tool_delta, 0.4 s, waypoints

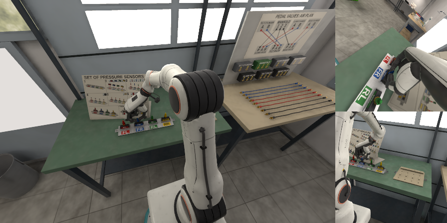R -191 577 508, 1 100 -1, -94 1 -33, 0, tips 24 51 154, 26 81 156, 9 62 95, -14 58 85, -30 58 76. Base. Camera 1492, 0 70 72, 100 0 0

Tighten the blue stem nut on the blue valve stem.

R500497499498499577501t501509496i501490496m500501494r499502496l500502496 B500500500
